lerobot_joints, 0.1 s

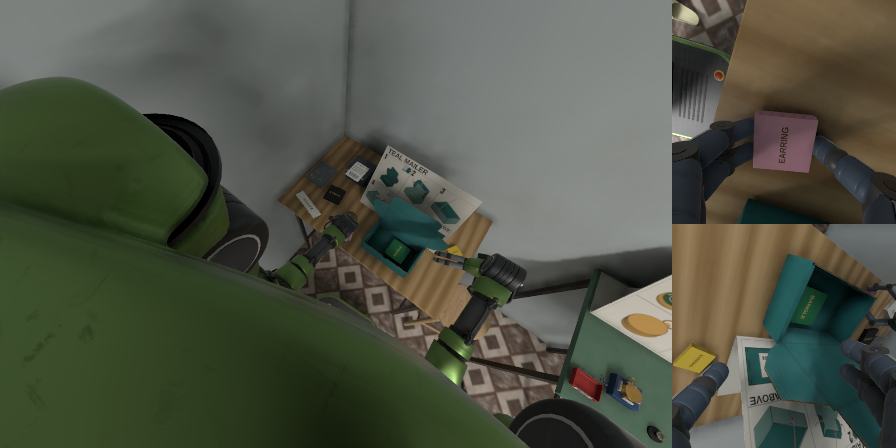R joints 6 -7 112 -5 -82 -108, 482 -196 192, 19 53 -83, -37 82 44, 96, tips 0 -58 145, 12 56 147, -12 56 147. L joints -7 -10 87 -18 -40 -152, 441 199 18, 0 0 -100, 98 19 0, 44, tips 0 31 145, 12 -31 147, -12 -31 147. Torso joints 791. Base. Camera 84 32 974, 35 22 -91, 53 -85 0
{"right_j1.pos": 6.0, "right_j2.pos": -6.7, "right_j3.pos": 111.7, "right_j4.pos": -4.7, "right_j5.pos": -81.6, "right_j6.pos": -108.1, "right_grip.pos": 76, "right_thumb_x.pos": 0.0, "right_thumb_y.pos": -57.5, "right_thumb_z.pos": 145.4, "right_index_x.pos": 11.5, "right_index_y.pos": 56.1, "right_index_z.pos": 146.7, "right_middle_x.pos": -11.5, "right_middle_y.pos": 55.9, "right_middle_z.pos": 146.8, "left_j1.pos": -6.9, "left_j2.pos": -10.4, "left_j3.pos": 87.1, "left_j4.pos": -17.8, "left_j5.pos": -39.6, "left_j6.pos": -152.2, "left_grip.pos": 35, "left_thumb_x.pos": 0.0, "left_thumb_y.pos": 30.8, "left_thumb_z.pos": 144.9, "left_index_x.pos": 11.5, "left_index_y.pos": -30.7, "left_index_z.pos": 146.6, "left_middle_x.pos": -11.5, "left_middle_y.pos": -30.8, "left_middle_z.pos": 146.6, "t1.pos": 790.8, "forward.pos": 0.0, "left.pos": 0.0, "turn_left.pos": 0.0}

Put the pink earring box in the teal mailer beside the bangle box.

{"right_j1.pos": 6.0, "right_j2.pos": -6.7, "right_j3.pos": 111.7, "right_j4.pos": -4.7, "right_j5.pos": -81.6, "right_j6.pos": -108.1, "right_grip.pos": 77, "right_thumb_x.pos": 0.0, "right_thumb_y.pos": -58.4, "right_thumb_z.pos": 145.3, "right_index_x.pos": 11.5, "right_index_y.pos": 56.1, "right_index_z.pos": 146.7, "right_middle_x.pos": -11.5, "right_middle_y.pos": 56.0, "right_middle_z.pos": 146.7, "left_j1.pos": -7.1, "left_j2.pos": -12.0, "left_j3.pos": 93.5, "left_j4.pos": -16.4, "left_j5.pos": -44.1, "left_j6.pos": -154.3, "left_grip.pos": 23, "left_thumb_x.pos": 0.0, "left_thumb_y.pos": 18.6, "left_thumb_z.pos": 142.2, "left_index_x.pos": 11.5, "left_index_y.pos": -19.7, "left_index_z.pos": 144.6, "left_middle_x.pos": -11.5, "left_middle_y.pos": -19.8, "left_middle_z.pos": 144.6, "t1.pos": 790.9, "forward.pos": -0.1, "left.pos": 0.0, "turn_left.pos": 0.0}
